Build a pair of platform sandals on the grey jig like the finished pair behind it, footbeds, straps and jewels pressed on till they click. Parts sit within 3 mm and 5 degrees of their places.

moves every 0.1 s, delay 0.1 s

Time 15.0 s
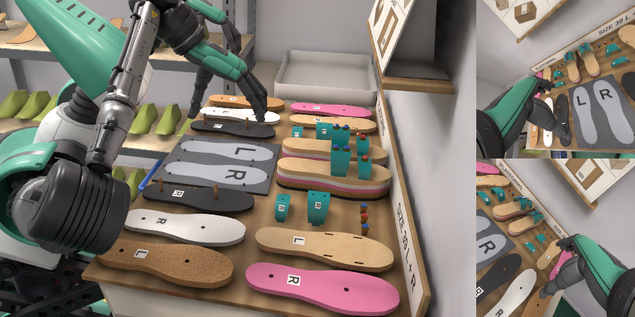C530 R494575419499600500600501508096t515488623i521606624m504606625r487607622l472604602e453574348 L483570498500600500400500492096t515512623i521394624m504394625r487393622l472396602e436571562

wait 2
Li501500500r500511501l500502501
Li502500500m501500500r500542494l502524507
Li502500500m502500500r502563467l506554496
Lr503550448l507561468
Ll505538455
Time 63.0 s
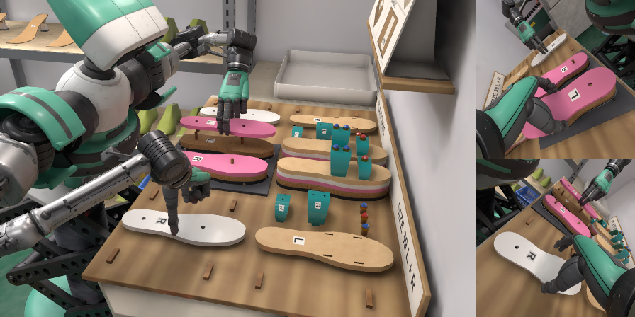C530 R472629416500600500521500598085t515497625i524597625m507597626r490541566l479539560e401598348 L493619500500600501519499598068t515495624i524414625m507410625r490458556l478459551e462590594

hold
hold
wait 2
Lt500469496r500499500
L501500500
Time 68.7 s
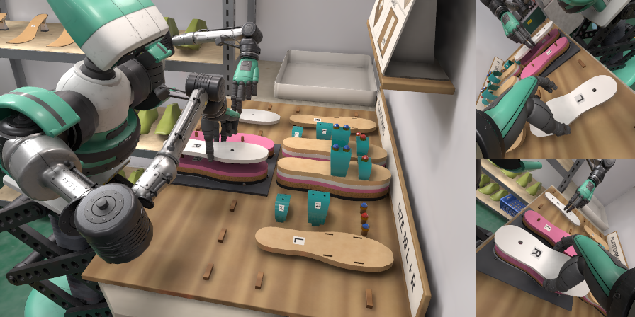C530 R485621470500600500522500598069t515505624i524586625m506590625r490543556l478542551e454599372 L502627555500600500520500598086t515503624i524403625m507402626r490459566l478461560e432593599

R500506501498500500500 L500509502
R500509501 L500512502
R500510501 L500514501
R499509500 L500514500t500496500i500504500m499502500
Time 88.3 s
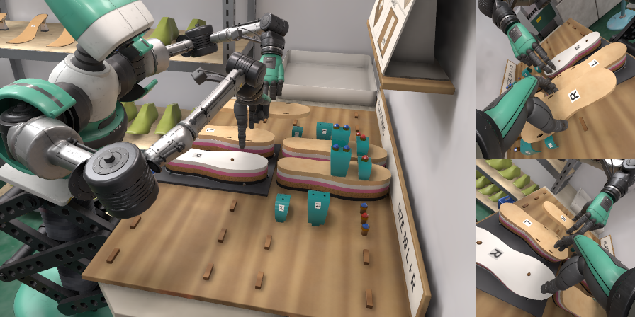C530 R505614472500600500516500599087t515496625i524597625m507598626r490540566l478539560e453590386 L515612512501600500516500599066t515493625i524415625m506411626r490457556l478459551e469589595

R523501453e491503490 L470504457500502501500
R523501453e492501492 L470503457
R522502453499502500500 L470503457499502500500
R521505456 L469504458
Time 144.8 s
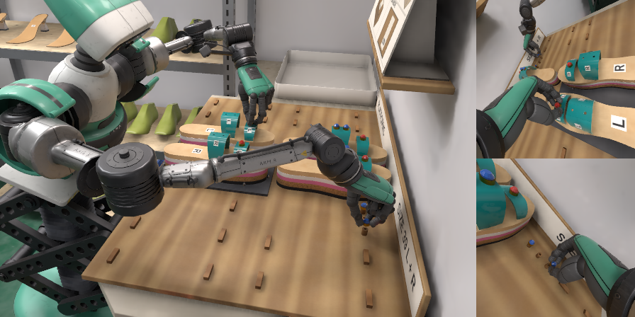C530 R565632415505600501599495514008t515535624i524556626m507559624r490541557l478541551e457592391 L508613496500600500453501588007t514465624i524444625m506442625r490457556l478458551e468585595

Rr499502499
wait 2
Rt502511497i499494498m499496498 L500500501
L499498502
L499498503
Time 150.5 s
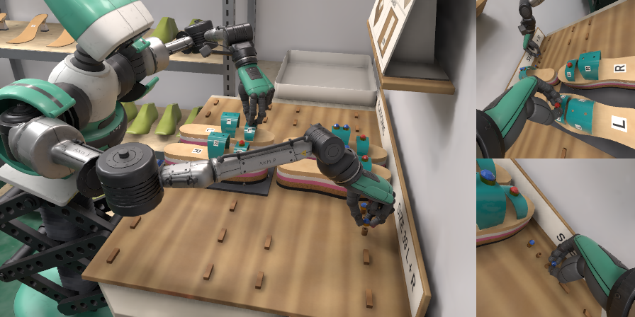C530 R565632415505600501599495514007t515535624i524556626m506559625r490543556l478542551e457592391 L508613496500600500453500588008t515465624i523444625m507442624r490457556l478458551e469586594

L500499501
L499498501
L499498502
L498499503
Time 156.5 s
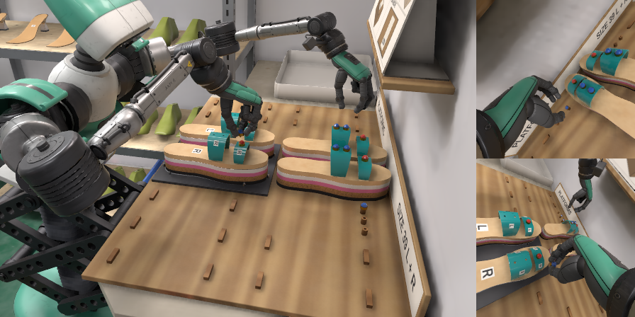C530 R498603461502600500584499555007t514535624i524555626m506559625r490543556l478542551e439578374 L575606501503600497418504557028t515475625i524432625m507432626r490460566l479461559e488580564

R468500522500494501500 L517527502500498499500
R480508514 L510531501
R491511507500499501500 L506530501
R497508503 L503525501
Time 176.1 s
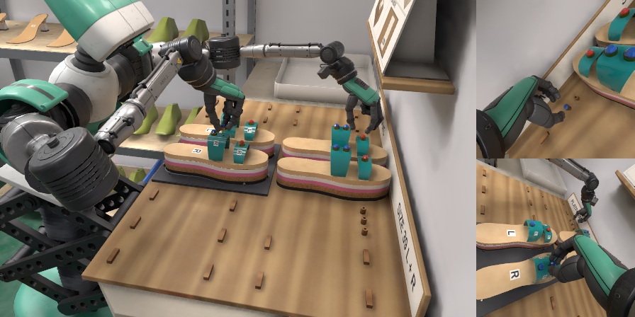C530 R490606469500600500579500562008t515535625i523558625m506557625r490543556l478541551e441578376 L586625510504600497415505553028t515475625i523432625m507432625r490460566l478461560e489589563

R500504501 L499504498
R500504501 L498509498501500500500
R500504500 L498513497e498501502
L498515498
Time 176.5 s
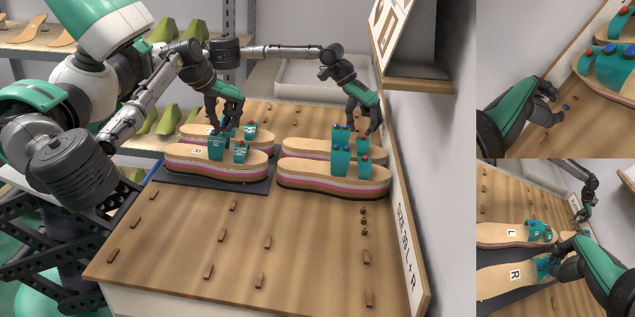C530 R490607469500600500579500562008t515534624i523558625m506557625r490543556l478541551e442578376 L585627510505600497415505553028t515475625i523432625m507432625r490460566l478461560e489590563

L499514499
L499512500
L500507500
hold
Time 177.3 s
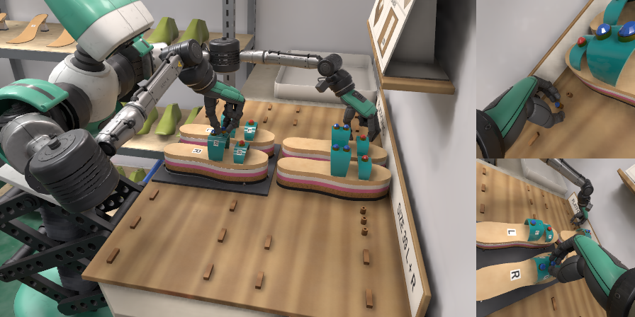C530 R490607469500600500579500562008t515534624i523558625m506557625r490543556l478541551e441579376 L585633509505600498415505553028t515475625i523432625m507432625r490460566l478461560e489592564

R500500500 Lt500493500i500504501m500505500
R500501500 L500500499
R500503500 Li500505500m500505500
R500504500 Lt499494500i500507500m500506500
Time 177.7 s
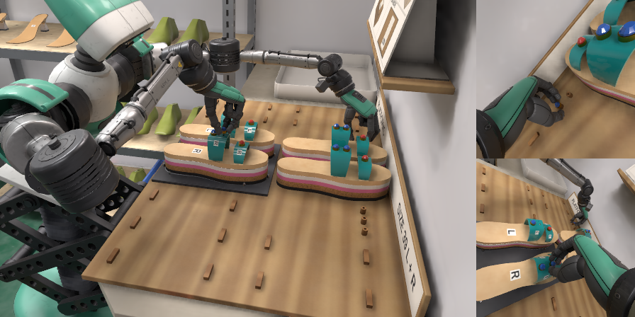C530 R490608469500600500579500562008t514535625i523558625m506558625r490543556l478541551e442579376 L585633509505600498415505553020t516470625i523434626m507435625r490460566l478461560e489592564

R500504500 Lt499495500i500507500m500505500
R500503500 Lt500495500i500506500m500506500
Lt500496499i500502499m499502499r500500499
Rt502509497 Lt501492497i500502498m499503498r500499498l501500498
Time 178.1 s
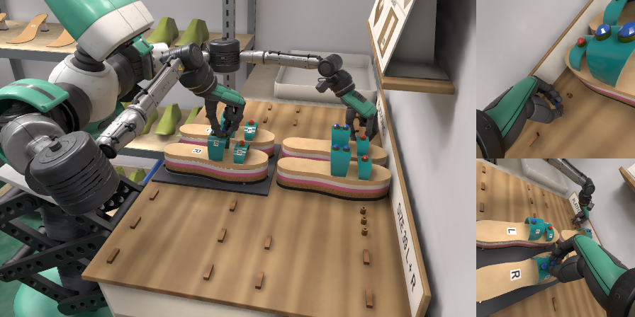C530 R490609469500600500579500562008t514534625i523558625m506558625r490543556l478541551e442579376 L585634509505600498415505553010t515466625i524441626m507440626r490460566l478461560e489592563

Rt502510497i499496498m500495498 L500500500t501488496i499503498m499505497r500500497
Rt502511497i499495498 Lt501493497i499502499m500504498r500500497l501500497
Lt500493498i499504499m500505498r500500497
Lr500500497l501500497
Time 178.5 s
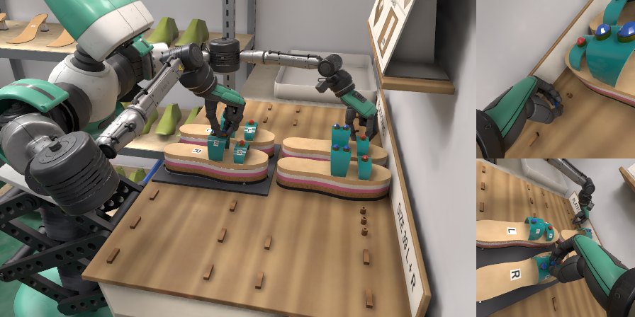C530 R490609469500600500579500562008t514535624i523558625m506558625r490543556l478541551e442579376 L585634509504600498415505553008t516464624i523441625m506440625r490460564l479461558e489592563

Rt501508498i499497499m500496499 L500499500r500500497
Rt500503499i500499499m500499499 L500498500
R499501500t500499500i500501500m500501500 L500496500r500500497l500500498
Rt500499500i500501500m500501500 L500494500
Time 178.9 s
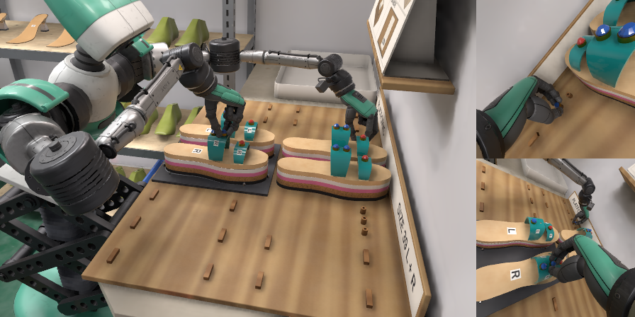C530 R491609469500600500579500562008t514534625i523558625m506558625r490543556l478541551e442579376 L585633509504600498415505553008t515465624i523442625m506441625r490460560l480461555e489592563

R499500500t500498500i500502500m500502500 L500492500
R499496500t500497500i500503500m500503500 L500493500i500503499r499499499l500499499
R500492500t500496500i500504500m500504500 L500495500
R504488503m500504500r500499501l500500501e502492503
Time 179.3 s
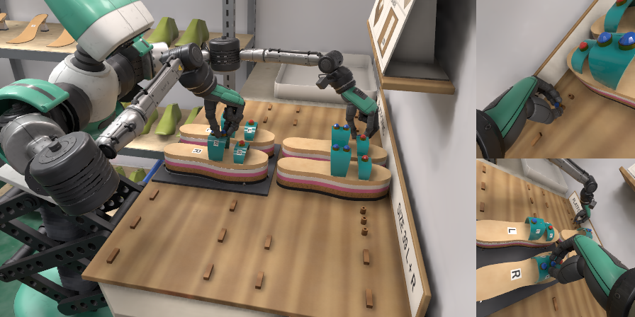C530 R490609469500600500579500562013t514532625i523560625m506560625r490543556l478541551e441579376 L585631509504600498415505553008t515465624i523442625m506441625r490460558l479461553e489591563

R507487505t501499500m500502500r500498503 Lt499492497r500499499l500499499
R509494507r501497504l501498505
R509502506r500499506l501499503
R506508504l501498504 Lt500492498r500498499l500499499
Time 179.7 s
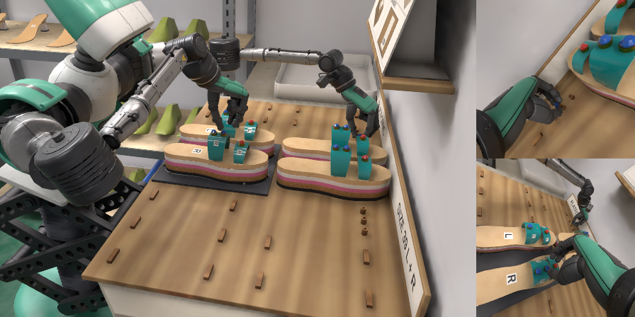C530 R493605471500600500579500562019t514529625i523563625m506564625r490541559l478541553e443577378 L585630509505600498415505553008t515464624i524442625m506441625r490459557l478459552e489590563

R502509501r500499503l501498503
R500511500r500500502l501499503 L499499500
R500514500t501501500r500500502
R500514500
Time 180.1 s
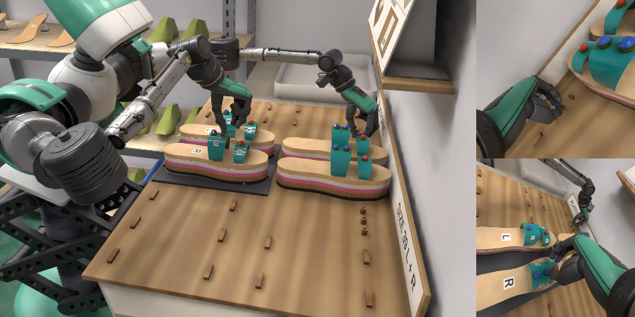C530 R494606472500600500579500562020t514529624i523563625m506564625r490540564l479538558e445577379 L585630509505600498415505553008t515464624i524442625m506441625r490457556l478458551e489590563

Rt502501500r500500501l500501501
hold
Rl500500501
R501513500t503501501
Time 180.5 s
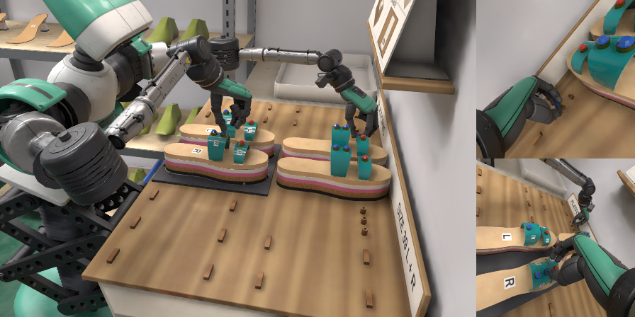C530 R494606472500600500579500562019t514530624i523563625m506564625r490540565l479539559e445578379 L585630509505600498415505553008t515464624i524442625m506441625r490457556l478458551e489591563

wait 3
Rt504501501 L503501500
hold
hold
L502501500
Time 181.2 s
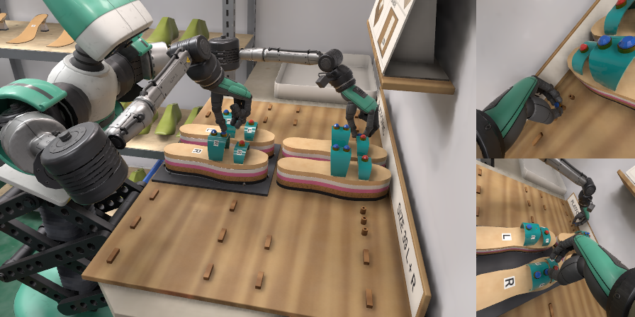C530 R494606472500600500579500562019t514530625i523563625m506564625r490540565l479539560e445577380 L585630509505600498415505553008t515464624i524442625m506441625r490457556l478458551e489591563

Rt504501500
hold
R501510500t505501500 L501497500
R501503500 L501491500
R500496500 L494484500
R499490499 L478478498500502500500
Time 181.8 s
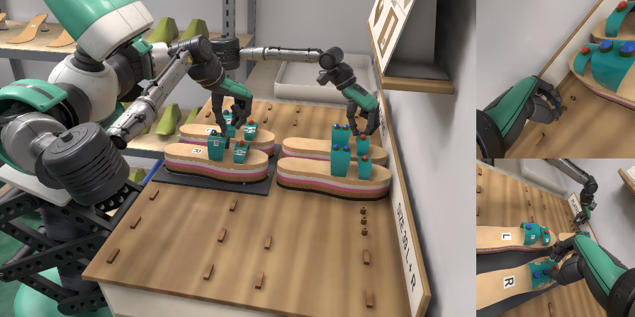C530 R494606472499600499579501562019t516530624i523563625m506564625r490540565l479539560e445578380 L585628509504600498415505553008t515464624i524442625m506441625r490457556l478458551e489590563

R497484489t499500500 L462475497500505500500
R495482475t497499500 L451478495500509501500t500491497i499503499m500506497e485490533
R494486461t497499500e472501478 L447484494501511502500t500489497m500507497e482492532
R494492452r500500501e465505474 L446486493501511502500t500488496i499504499e482495529
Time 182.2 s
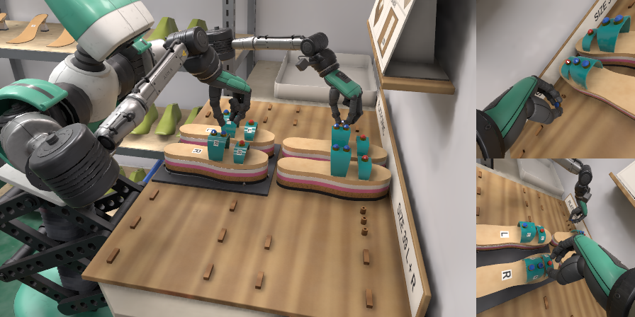C530 R493600465500600500579500562018t517530624i523563625m506564625r490540565l479539560e442577377 L569618507504600498420505560008t515464624i524442625m506441625r490457556l478458551e484586574

R493495447 L445486493501510502500e482498527
R492499447t499500500 L444487494500510502500e483499524
R492500447 L445487494500510502500e483496521
R492500447 L445486494500509502500
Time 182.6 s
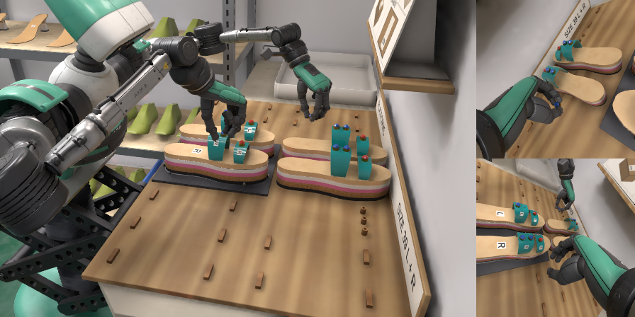C530 R491598443501600501579499562019t515530624i523563625m506564625r490540566l479539560e426581366 L546613505503600498430504571008t515464624i524442625m506441625r490457556l478458551e477585586

R492501447 L445486494501509502500
R493501447 L445486494501510502500
R494502451 L445487494501511502500
R494504459 L445487494501511502500
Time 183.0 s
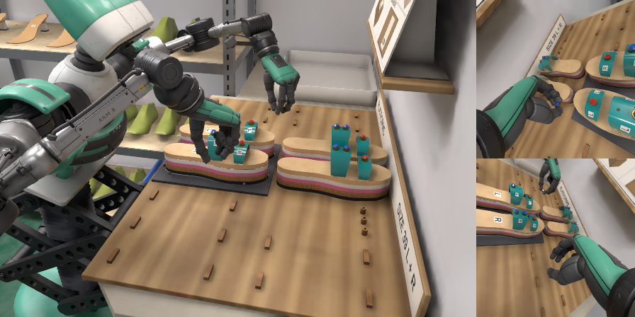C530 R488599420501600501579499562019t515530624i523563625m506564625r490540566l479539560e409585361 L523607502502600499440502580008t515464624i524442625m506441625r490457556l478458551e470584593

R496507470 L448489494500510502500
R498509481 L454492495500509502500e490494508
R499507491 L464498497500507502500e492496505
R500504497 L477503497
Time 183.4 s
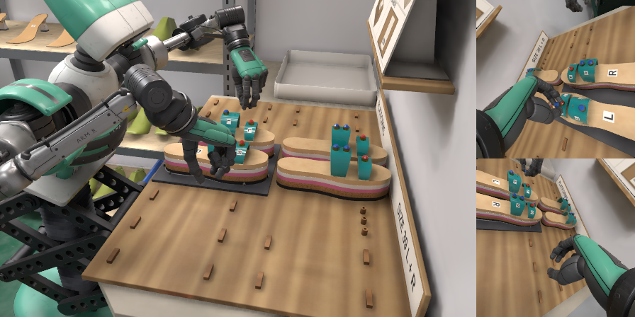C530 R486602409500600500579499562019t515530624i523563625m506564625r490540566l479539560e400588359 L502603500501600500451501587007t515464624i524442625m506441625r490457556l478458551e465582597

L488505498500501501500t500491497
R500500500 L495503499t500493498i499503499m500505498
hold
hold
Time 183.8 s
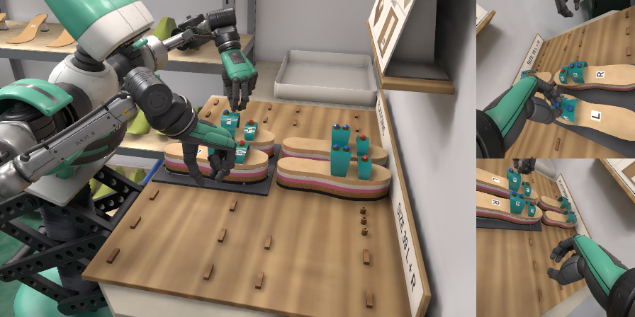C530 R486602409500600500579500562019t515530624i523563625m506564625r490540566l479539560e399588359 L498604499500600500453500588008t515464624i523442625m507441625r490457556l478458551e464582598

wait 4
L499499500
L498499500
hold
hold
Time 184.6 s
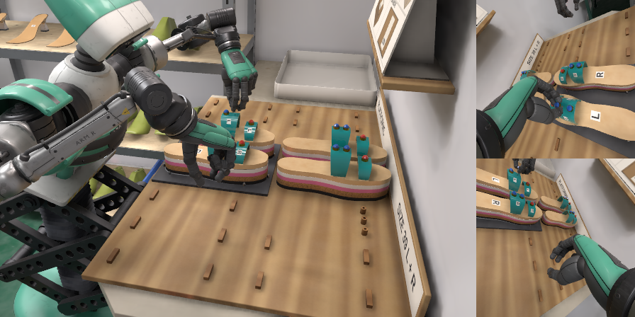C530 R486602409500600500579500562019t515530624i523563625m506564625r490540566l479539560e399588359 L497604499500600500453500588008t515465624i523442625m507441625r490457556l478458551e464582598

hold
L500502500
L499504499
L499505499
L500504499
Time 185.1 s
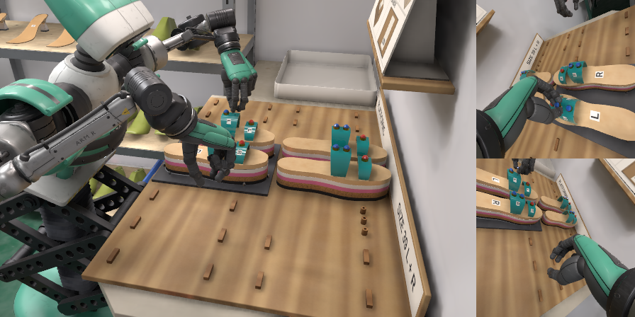C530 R486602409500600500579500562019t515530624i523563625m506564625r490540566l479539560e399588359 L497605499500600500453500588008t515465624i523442625m507441625r490457556l478458551e464583598

L500502500
hold
hold
hold
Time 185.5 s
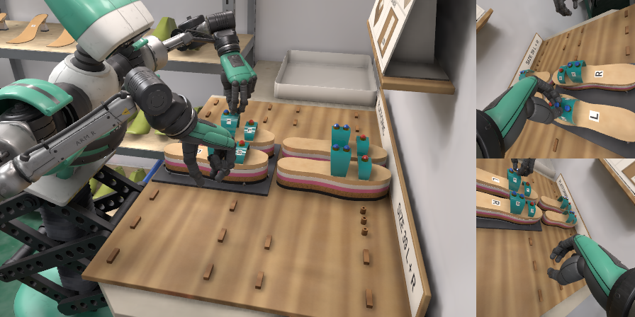C530 R486602409500600500579500562019t515530624i523563625m506564625r490540566l479539560e399588359 L497606499500600500453500588008t515465624i523442625m507441625r490457556l478458551e464583598

hold
L500501500
L501502500
L501502500
L500503500
L499504500
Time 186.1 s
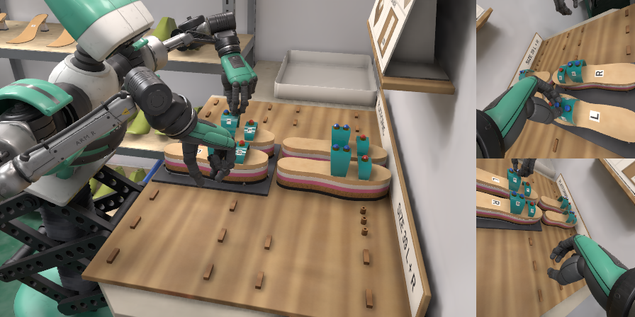C530 R486602409500600500579500562019t515530624i523563625m506564625r490540566l479539560e399588359 L497607499500600500453500588008t515465624i523442625m507441625r490457556l478458551e464583598

L499503501
Lt501491497m499506497
L500502500t501490497
Lt501489497i499504499m500507497
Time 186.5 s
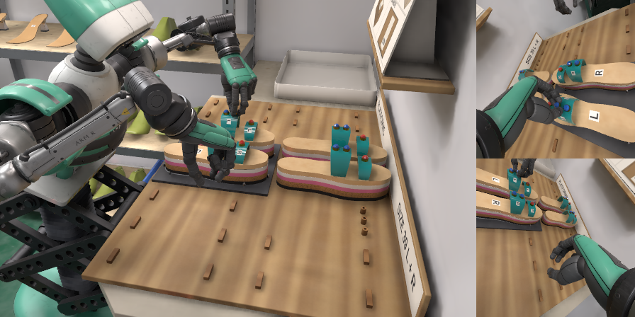C530 R486602409500600500579500562019t515530624i523563625m506564625r490540566l479539560e399588359 L497608499500600500453500588008t515464624i523442625m506441625r490457556l478458551e463584599

Lt501488496m500507497
R500500500
hold
Lt500491497i500503499m500505498
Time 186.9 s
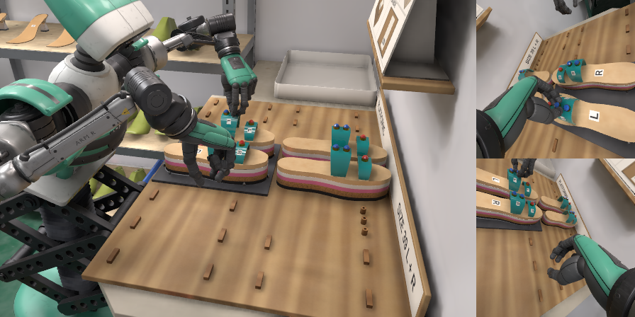C530 R486602409500600500579500562019t515530624i523563625m506564625r490540566l479539560e399588359 L497608499500600500453500588008t515464624i523442625m506441625r490457556l478458551e464584598

Lt500497499i500501499m500502499
L500501501t500501500i500499500m500499500
Lt500501500i500498500m500499500
L499500501t500502500i500498500m500499500
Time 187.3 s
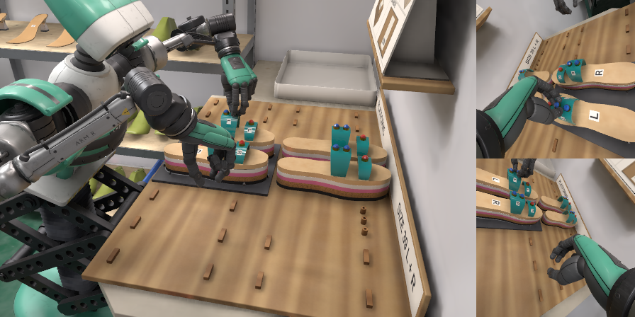C530 R486602409500600500579500562019t515530624i523563625m506564625r490540566l479539560e399588359 L497608499500600500453500588010t515465624i524441625m506439625r490457556l478458551e464584598

L499497501t500503500i499498500m500498500
L500493500t500505500i499497500m500497499
L503488496
L505487492i501498500m500499500r500502504l500500502
